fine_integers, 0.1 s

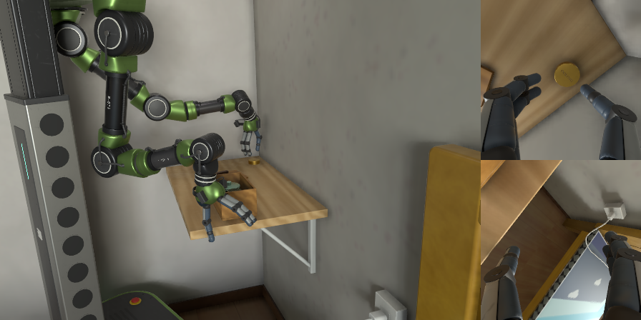R 203 -484 21, 22 -46 -86, 36 -78 50, 126, tips 0 -75 146, 12 74 147, -12 74 147. L 715 -9 64, 0 -1 -100, 97 26 0, 60, tips 0 39 145, 12 -38 147, -12 -38 147. Base. Camera -424 -1310 515, 61 74 -27, 76 -64 -5
20259,-48399,2139,25613,5625,1590,12610,0,-7486,14559,1152,7366,14673,-1151,7366,14673,71506,-889,6396,19127,24887,-115,6038,0,3927,14535,1151,-3823,14690,-1151,-3820,14662,0,0,0

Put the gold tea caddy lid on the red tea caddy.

20237,-48421,2125,25606,5620,1587,12610,0,-7483,14560,1151,7360,14675,-1151,7360,14675,72565,-84,6201,19039,24930,69,6089,0,3952,14537,1151,-3856,14693,-1152,-3853,14665,15,9,2
